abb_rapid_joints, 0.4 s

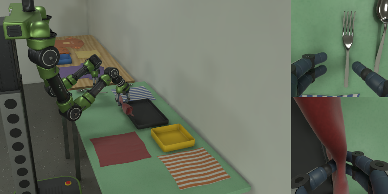R joints -27 13 109 -18 -87 -156, 536 -25 102, 0 0 -100, -100 2 0, 0, tips 0 -6 144, 12 9 146, -12 8 146. L joints 14 0 121 -40 -104 -122, 423 380 73, 0 0 -100, 2 100 0, 40, tips 0 29 145, 12 -28 147, -12 -28 147. Torso joints 637. Base. Camera 84 -1785 1014, 30 86 -43, 95 -31 3
T_ROB_R: MoveAbsJ [-27.3,13.3,109.5,-18.0,-86.6,-156.4], vmax, fine, tool0;
T_ROB_R: g_MoveTo 0.0;
T_ROB_R: Set_thumb [0.0,-6.4,144.2];
T_ROB_R: Set_index [11.5,9.4,146.1];
T_ROB_R: Set_middle [-11.5,8.2,146.3];
T_ROB_L: MoveAbsJ [14.4,0.0,120.9,-39.8,-104.1,-121.6], vmax, fine, tool0;
T_ROB_L: g_MoveTo 39.8;
T_ROB_L: Set_thumb [0.0,29.0,145.3];
T_ROB_L: Set_index [11.5,-28.0,146.6];
T_ROB_L: Set_middle [-11.5,-27.9,146.8];
Set_torso [636.9];
Set_base [0.0,0.0,0.0];

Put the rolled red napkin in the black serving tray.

T_ROB_R: MoveAbsJ [-24.0,19.2,101.1,-16.2,-83.2,-158.4], vmax, fine, tool0;
T_ROB_R: Set_thumb [0.0,8.4,136.3];
T_ROB_R: Set_index [11.5,-2.5,141.2];
T_ROB_R: Set_middle [-11.5,-4.7,140.4];
T_ROB_L: g_MoveTo 39.9;
T_ROB_L: Set_thumb [0.0,28.6,145.3];
T_ROB_L: Set_index [11.5,-28.1,146.5];
T_ROB_L: Set_middle [-11.5,-27.4,146.7];
